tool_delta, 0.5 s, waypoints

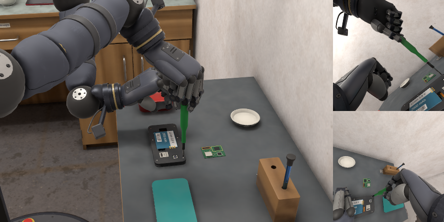R 32 463 716, 4 100 -1, 92 -4 -40, 2, tips 16 35 124, 16 59 125, 6 45 63, -10 43 56, -22 42 50. L 33 528 831, 85 49 19, -51 86 6, 0, tips 21 -44 80, 18 -48 125, 6 -43 74, -10 -40 67, -22 -39 60. Base. Camera 1489, 0 56 83, 100 1 0

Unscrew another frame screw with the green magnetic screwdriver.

R500500502500500500498t504526489i505475488m500500500r500499500l500500500 L500500500t500500499i500500500m500500500r500500500l500500500 B500500500
